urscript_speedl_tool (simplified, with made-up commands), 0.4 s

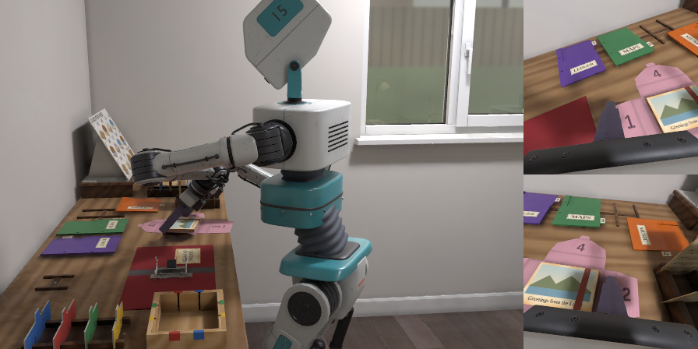R -278 584 2042, -67 74 4, 6 0 100, 0. L -312 557 1778, -64 76 12, 19 1 98, 0. Base. Camera 602, 0 21 98, 100 0 0

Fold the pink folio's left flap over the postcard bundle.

right: speedl(in_tool([0.000, 0.000, 0.000, 0.00, 0.00, 0.00]), a=5)
right: rq_move(255)
left: speedl(in_tool([0.007, -0.017, -0.006, 0.00, 0.00, 0.00]), a=5)
left: rq_move(254)
set_base([0.000, 0.000, 0.000])
